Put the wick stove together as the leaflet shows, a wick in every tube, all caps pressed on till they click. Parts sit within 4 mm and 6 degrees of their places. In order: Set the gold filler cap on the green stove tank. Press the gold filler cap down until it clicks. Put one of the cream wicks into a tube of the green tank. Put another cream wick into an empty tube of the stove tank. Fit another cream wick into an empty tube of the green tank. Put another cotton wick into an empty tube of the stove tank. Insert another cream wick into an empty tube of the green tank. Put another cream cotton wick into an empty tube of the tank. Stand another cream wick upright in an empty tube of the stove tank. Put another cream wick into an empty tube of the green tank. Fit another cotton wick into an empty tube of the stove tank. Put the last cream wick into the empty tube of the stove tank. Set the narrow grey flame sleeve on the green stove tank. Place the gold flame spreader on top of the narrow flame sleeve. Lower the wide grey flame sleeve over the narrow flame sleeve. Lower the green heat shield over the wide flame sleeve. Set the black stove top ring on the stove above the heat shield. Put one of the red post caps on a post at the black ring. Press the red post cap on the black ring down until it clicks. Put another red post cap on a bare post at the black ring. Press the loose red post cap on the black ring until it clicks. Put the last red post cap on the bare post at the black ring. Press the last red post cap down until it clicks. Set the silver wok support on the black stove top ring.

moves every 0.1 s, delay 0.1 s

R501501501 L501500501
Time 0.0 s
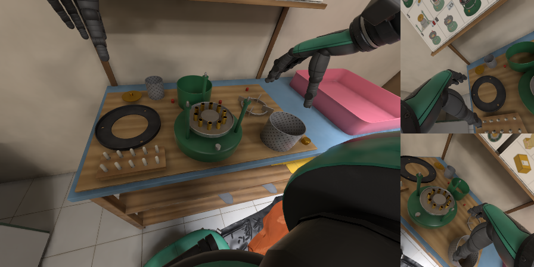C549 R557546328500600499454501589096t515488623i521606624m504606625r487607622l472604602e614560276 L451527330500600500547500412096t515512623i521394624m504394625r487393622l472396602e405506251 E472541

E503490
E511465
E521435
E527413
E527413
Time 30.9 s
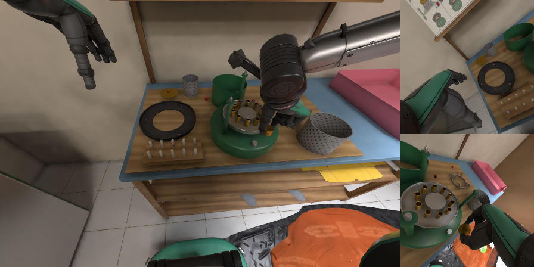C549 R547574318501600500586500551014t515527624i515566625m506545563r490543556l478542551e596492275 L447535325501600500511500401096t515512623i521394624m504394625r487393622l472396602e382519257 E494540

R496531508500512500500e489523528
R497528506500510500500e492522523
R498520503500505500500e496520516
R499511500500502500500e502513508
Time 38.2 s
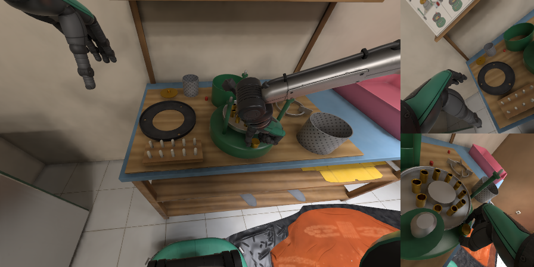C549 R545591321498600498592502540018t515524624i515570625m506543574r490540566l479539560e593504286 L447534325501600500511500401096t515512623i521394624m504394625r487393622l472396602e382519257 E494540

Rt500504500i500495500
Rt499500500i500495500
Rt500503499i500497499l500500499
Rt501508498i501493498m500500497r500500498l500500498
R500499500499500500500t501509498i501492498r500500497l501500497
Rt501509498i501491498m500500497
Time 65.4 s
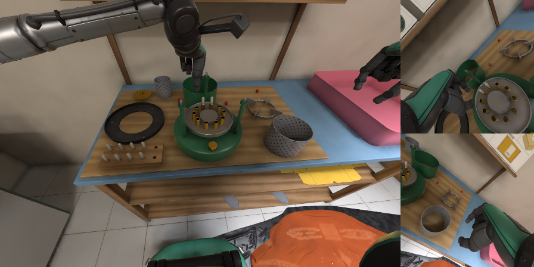C549 R599546323500600498491502600024t515520625i515573626m507543574r490540566l479539559e626549239 L493555347501600502482502402010t516471625i515436625m507457574r490460566l479461560e412521285 E494540

L450497472498513501500
L451502471499513501500
L451507471499513500500
L453516472498513500500
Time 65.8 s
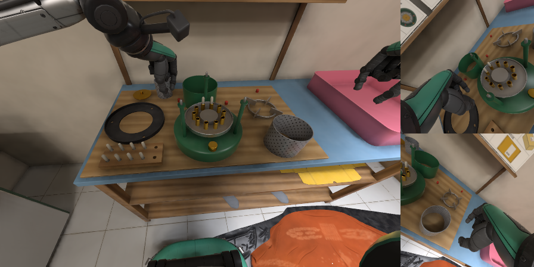C549 R599546323500600498491502600024t515520625i515573626m507543574r490540566l479539559e626549238 L473555336500600502465502406010t516471625i515435625m507457574r490460566l479461560e391525271 E494540

L456525475498514500500
L462536478498513500500
L468544482499512500500
L477550486499511500500
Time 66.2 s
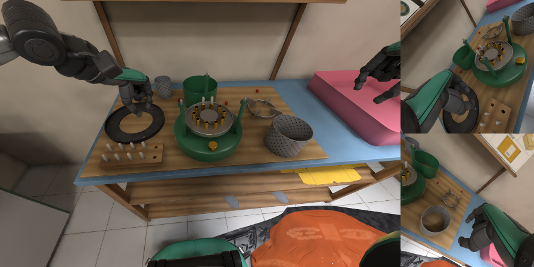C549 R599546323500600498491502600024t515520625i515573626m507543574r490540566l479539559e626549239 L457568326501600500449501414010t516471625i515435625m507457574r490460566l479461560e379532253 E494540

L484554491499511501500e490512477
L491553495499509501500
L495547498499507500500
L499538499
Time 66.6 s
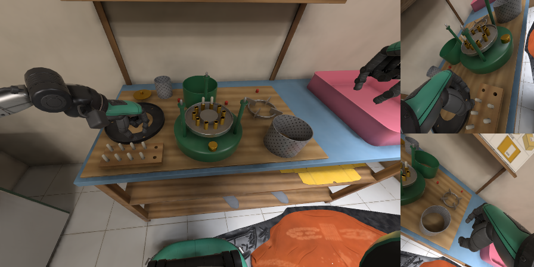C549 R599546323500600498491502600024t515520625i515573626m507543574r490540566l479539559e626549238 L452589323500600499439500421010t516471625i515435625m507457574r490460566l479461560e376537246 E494540

L500527500500502500500
L501516501
L501507501
L501502501
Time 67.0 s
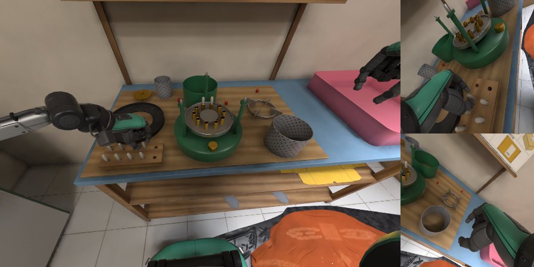C549 R599546323500600498491502600024t515520625i515573626m507543574r490540566l479539559e626549239 L451597323500600499437500422010t516471625i515435625m507457574r490460566l479461560e376540246 E494540

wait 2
L500501501t499495500i500504500
L500502502
L500502502t500495500
Lt500495500i500504500
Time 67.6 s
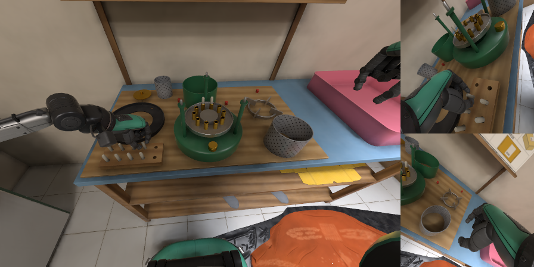C549 R599546323500600498491502600024t515520625i515573626m507543574r490540566l479539559e626549238 L451597324500600499437500422004t515466625i515439625m507457574r490460566l479461560e376540247 E494540

Lt500495500i500504500
Lt500495500i501504500
Lt500499500i500501500
L501499500t501495498i501505498m500500499r500500499l500500499
L501491501t501491497i501509497m500500497r500500497l501500497
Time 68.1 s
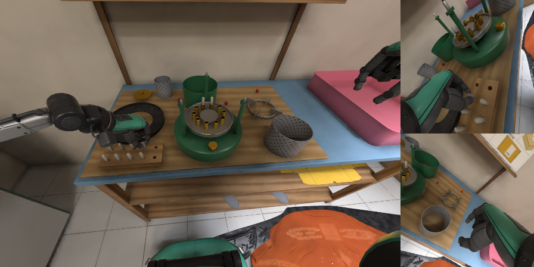C549 R599546323500600498491502600024t515520625i515573626m507543574r490540566l479539559e626549239 L451597324500600499437500422000t515463625i516441626m506457574r490460566l479461560e376540246 E494540

L501480501
L502467502m500500497r500500497l501500497
L505457503m500500497r500500497l501500497
L512450506m500500497e504485512
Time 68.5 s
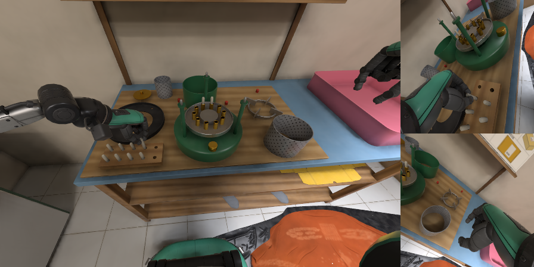C549 R599546323500600498491502600024t515520625i515573626m507543574r490540566l479539559e626549238 L451588324500600500437500422000t515462624i516442625m507456571r490460563l479461556e376537247 E494540

L520448509m500500497r500500497l500500498
L528451514m500500497r500500497l500500498
L534456517
L540462519m500500497r500499498l500499498
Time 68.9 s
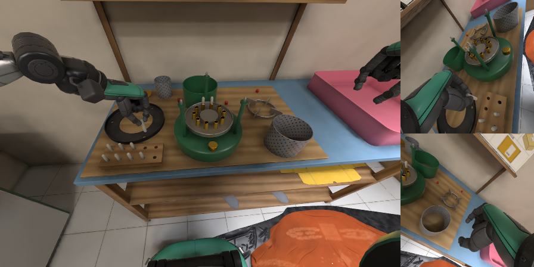C549 R599546323500600498491502600024t515520625i515573626m507543574r490540566l479539559e626549239 L460568328500600499437500422000t515462625i516442625m507456567r490460559l479461554e381531258 E494540

L544467520e530482540
L548472522m500500497r500499498
L549476523
L551482524m500499498r499499499l500499499
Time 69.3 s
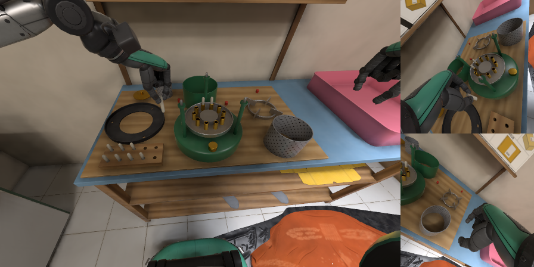C549 R599546323500600499491502600024t515520625i515573626m507543574r490540566l479539559e626549239 L477555336500600499437499422000t515462625i516442625m507456564r491459557l479460552e395525274 E494540

L551484525
L552489525e546487528
L553494525r500498499l500499500
L552504525
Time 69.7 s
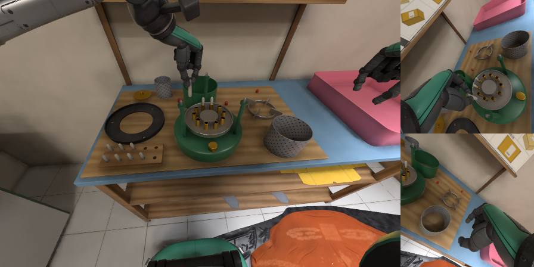C549 R599546323500600498491502600024t515520625i515573626m507543574r490540566l479539559e626549238 L497549345500600498437499422000t515462625i516442625m507455563r490458556l478459551e414520286 E494540

L549514523501499500500
L539529519
L527538514e522513508
L514537508
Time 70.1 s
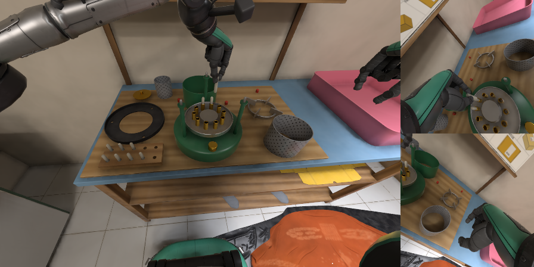C549 R599546323500600498491502600024t515520625i515573626m507543574r490540566l479539559e626549238 L515556353500600498438499422000t515462625i516442625m507455563r490457556l478458551e429523292 E494540

L505527504
L501515501
L500507501
hold
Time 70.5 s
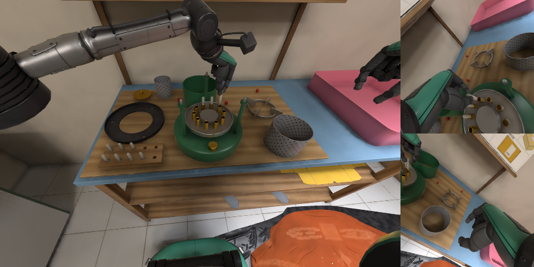C549 R599546323500600498491502600024t515520625i515573626m507543574r490540566l479539559e626549238 L517565354500600499438500422000t515462625i516442625m507455563r490457556l478458551e430526292 E494540

hold
hold
L501502500498500499500
L501504500496500498500
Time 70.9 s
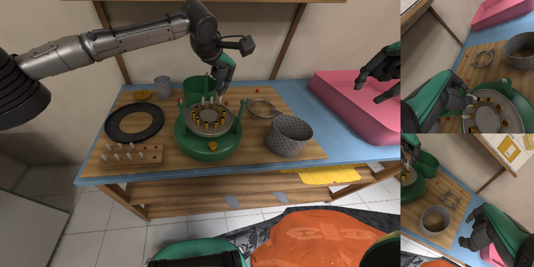C549 R599546323500600498491502600024t515520625i515573626m507543574r490540566l479539559e626549238 L517565354501600499438499422000t515462625i516442625m507455563r490457556l478458551e429526292 E494540

L501506500
L501507501
L501509501
L501512501
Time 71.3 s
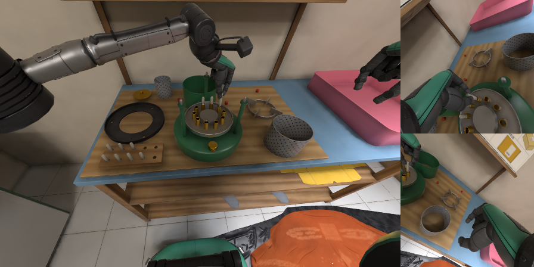C549 R599546323500600498491502600024t515520625i515573626m507543574r490540566l479539559e626549238 L517568354502600496438498422000t515462625i516442625m507455563r490457556l478458551e429528292 E494540

L501513500
L501513500
L501509501
L501507501
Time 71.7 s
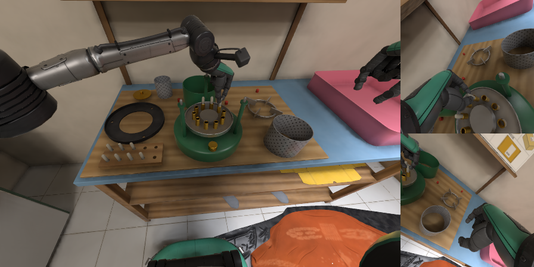C549 R599546323500600498491502600024t515520625i515573626m507543574r490540566l479539559e626549238 L517572353502600496438498422000t515462625i516442625m507455563r490457556l478458551e429530292 E494540

L501504501
hold
L500501501
hold
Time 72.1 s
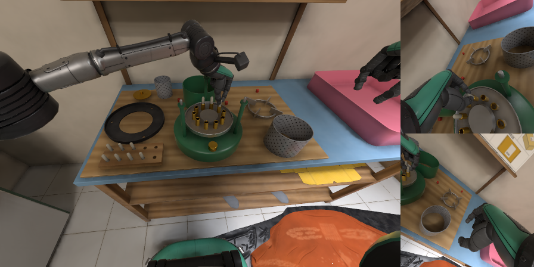C549 R599546323500600498491502600024t515520625i515573626m507543574r490540566l479539559e626549238 L517573354502600496438498422000t515462625i516442625m507455563r490457556l478458551e429531292 E494540

hold
hold
Lt501496499i501504499
Lt500499500i500501500
Lt500501500i500499500
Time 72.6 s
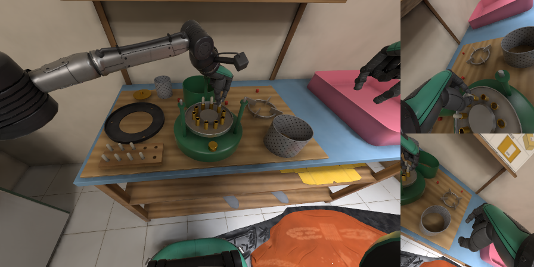C549 R599546323500600498491502600024t515520625i515573626m507543574r490540566l479539559e626549238 L517573354502600496438498422000t515463625i516442626m507455563r490457556l478458551e429531292 E494540

Lt500502500i500498500
Lt500502500i500498500
Lt500503500i499497500
Lt500506500i499495500m500502503r500502503l501502502
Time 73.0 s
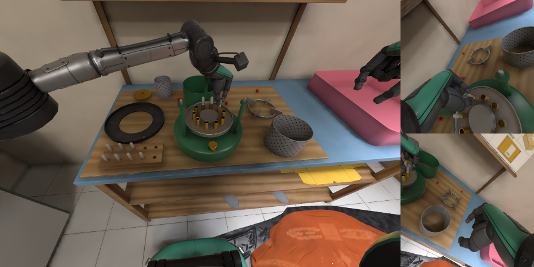C549 R599546323500600498491502600024t515520625i515573626m507543574r490540566l479539559e626549238 L517573354502600496438498422004t515465625i516439626m507455563r490457556l478458551e429531292 E494540

Li499497500m500502505r500501503l501502503
Li500498500m500501507r500502506l501502506
Lr500500504
Lr500501502l500501503
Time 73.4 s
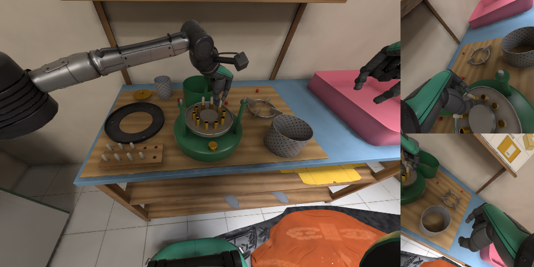C549 R599546323500600498491502600024t515520625i515573626m507543574r490540566l479539559e626549238 L517573354502600496438498422009t515470625i515436626m507457570r490459562l479461557e429531292 E494540

Lm499500502r500500502l500500502
L501497501m499500502r500500502l500500502
L501489501m500500502r500500502
L499476499m500500502r500500502e499487499
L496464497500501500500m500500502e495481497
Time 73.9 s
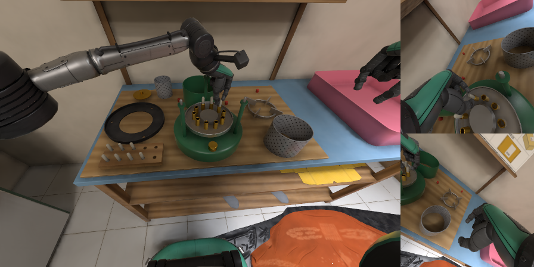C549 R599546323500600498491502600024t515520625i515573626m507543574r490540566l479539559e626549238 L517571353502600496438498422010t515470625i515436626m506457572r490459564l478461559e429529292 E494540

L487456492
L476456485500502500500r500501501
L464463479500502501500
L456474474500502501500
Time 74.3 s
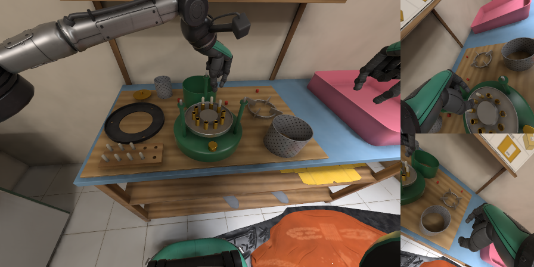C549 R599546323500600498491502600024t515520625i515573626m507543574r490540566l479539559e626549238 L510554349502600497436499423010t515470625i515436626m506457574r490459566l478461559e420522289 E494540

L451485471500502501500e450497476
L449493469500503500500e448501471
L449499469
L450505469500503501500
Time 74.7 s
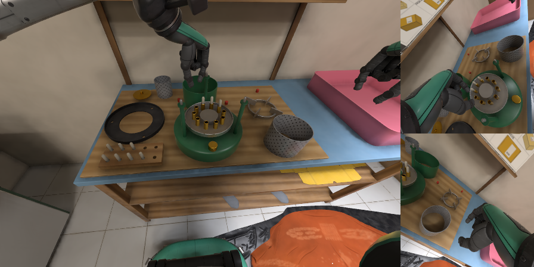C549 R599546323500600498491502600024t515520625i515573626m507543574r490540566l479539559e626549239 L491548337502600498434500425010t515470625i515436626m506457574r490460566l479461559e400522278 E494540

L450510469
L451517469499503501500
L454524471499503501500
L457533474e467515451
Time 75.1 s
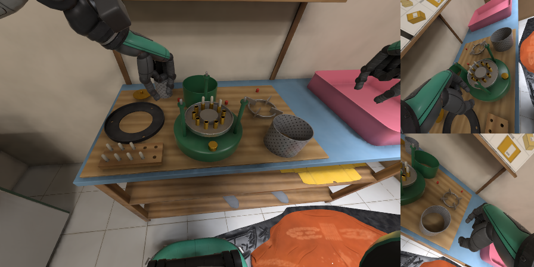C549 R599546323500600498491502600024t515520625i515573626m507543574r490540566l479539559e626549239 L471552325501600499431500427010t515470625i515436626m506457574r490460566l479461559e384528262 E494540

L463541477500502501500e473514452
L469548481500502500500e480514456
L477553485500503500500e487514465
L483557490
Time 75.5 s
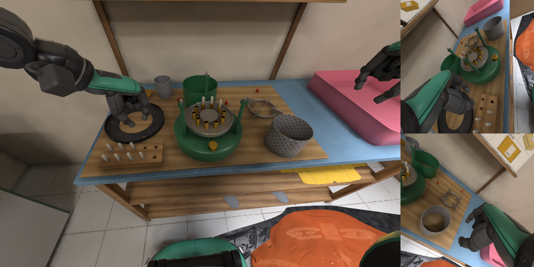C549 R599546323500600498491502600024t515520625i515573626m507543574r490540566l479539559e626549239 L456569316501600499429500429010t515470625i515436626m506457574r490460566l479461559e375533244 E494540

L490556494500502501500
L495551497
L498541499
L500529500
